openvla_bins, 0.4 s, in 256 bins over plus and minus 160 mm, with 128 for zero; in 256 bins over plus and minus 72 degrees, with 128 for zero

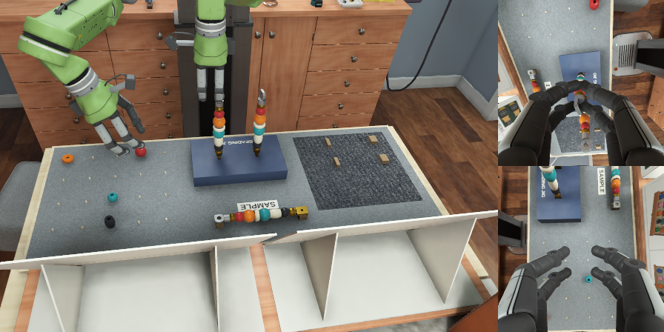R -253 -59 848, 37 61 71, 16 71 -69, 30, tips 18 -23 147, 18 23 147, -18 23 146, -18 -23 147. L -85 -162 883, -6 70 71, -3 -71 70, 0, tips 18 5 147, 18 -8 146, -18 -13 147, -18 7 147. Base. Camera 757, 6 -70 -71

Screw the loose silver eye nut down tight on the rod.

128 128 128 128 128 128 60 128 128 128 128 128 128 128 128 128 128 128 128 133 120 136 123 190 190 0 128 128 128 128 127 128 128 128 128 128 128 128 128 128 128
